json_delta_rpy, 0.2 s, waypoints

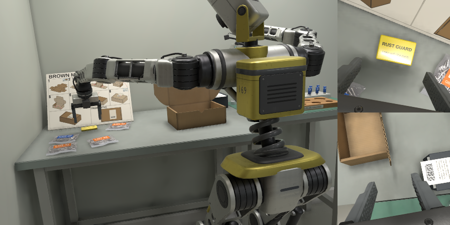R 553 -172 234, 7 46 -88, 100 2 9, 56. L 573 546 63, 30 2 -95, 7 -100 0, 100. Base. Camera -831 494 386, 95 -23 -23, -25 -97 -7

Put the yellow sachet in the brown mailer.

{"right": {"position": {"x": 0.2, "y": 0.3, "z": -0.1}}, "left": {"position": {"x": 20.0, "y": 0.3, "z": -19.5}, "rotation": {"roll": 0.1, "pitch": -6.4, "yaw": 0.5}}, "base": {"forward": -0.1, "left": 0.0, "turn_left": 0.0}}
